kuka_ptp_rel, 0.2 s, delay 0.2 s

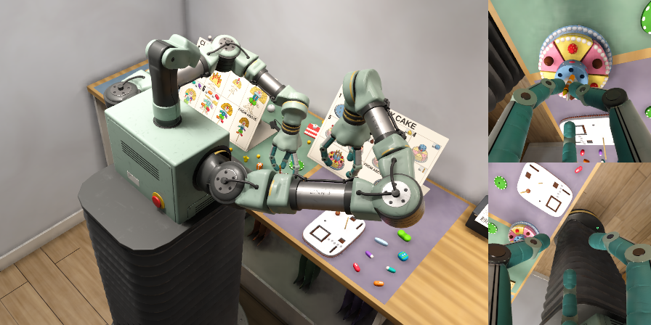R joints 131 67 -98 124 -109 134 7, 331 -330 1171, 0 0 -100, -100 -5 0, 53, tips 0 -35 147, 30 17 147, -30 18 146. L joints 95 2 -112 87 -98 82 70, 441 -59 899, -14 -1 -99, 96 24 -14, 42, tips 0 7 145, 11 -8 149, -56 -33 147. Torso joints 386. Base. Camera -528 -752 2018, 54 49 -68, 70 -72 4

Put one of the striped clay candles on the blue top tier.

R: PTP_REL {A1 0.00, A2 0.04, A3 -0.03, A4 -0.04, A5 -0.04, A6 0.01, A7 -0.08}
R: GRIP(53.1)
L: PTP_REL {A1 -0.60, A2 -2.31, A3 -1.01, A4 -5.54, A5 3.21, A6 4.10, A7 -5.73}
L: GRIP(26.9)
